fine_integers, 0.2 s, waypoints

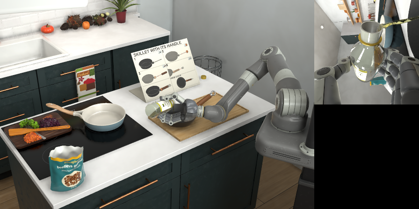R 669 1 1056, 94 34 8, 3 14 -99, 64, tips 0 -44 176, 30 39 178, 0 43 178, -30 43 178. Base. Camera -103 1642 2099, 38 -78 -49, -90 -44 0
66885,60,105642,-12147,9720,-8814,6395,0,-4387,17556,3034,3916,17777,0,4339,17811,-3034,4304,17815,0,0,0

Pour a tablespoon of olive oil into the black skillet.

66828,143,105667,-12204,9689,-8863,4986,0,-2129,17075,3034,2937,17638,0,2788,17522,-3034,2859,17608,-5,-2,-10
